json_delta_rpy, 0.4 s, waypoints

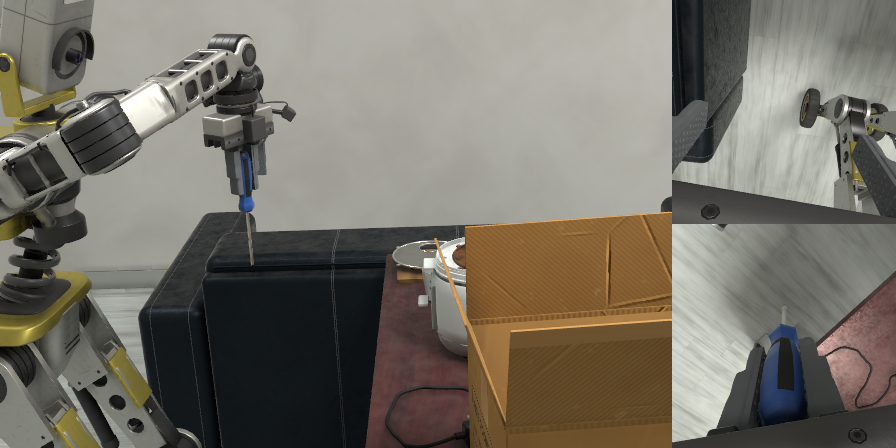R 408 -80 372, 0 0 -100, 48 88 0, 24. L 287 390 241, 0 0 -100, 0 -100 0, 110. Base. Camera 845 -1509 817, -19 92 -33, 98 18 -7

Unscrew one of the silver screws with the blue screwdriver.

{"right": {"position": {"x": 1.0, "y": 0.3, "z": -0.2}, "rotation": {"roll": 0.0, "pitch": 0.1, "yaw": 0.7}, "grip": 0.00}, "left": {"position": {"x": 0.2, "y": 0.5, "z": -0.1}}, "base": {"forward": 48.7, "left": 0.8, "turn_left": 1.8}}
